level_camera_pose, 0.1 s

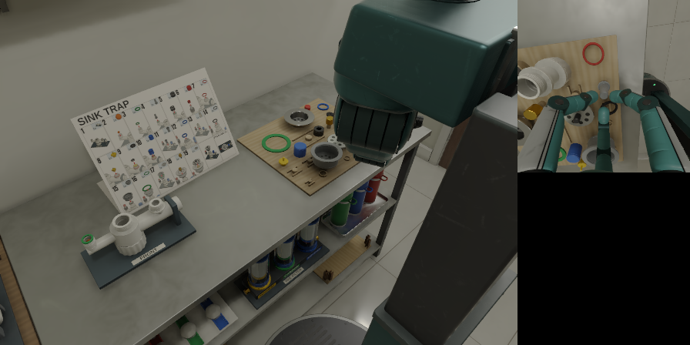R 364 703 973, 0 100 0, 5 0 -100, 22, tips 0 -19 153, 17 10 152, -17 10 152. Base. Camera 783, -1 68 73, 100 2 0
R591676493500600500505500400022t500500500i500500500m500500500 B500500500

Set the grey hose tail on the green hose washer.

R591677493500600500505500400022i500500501m500500501
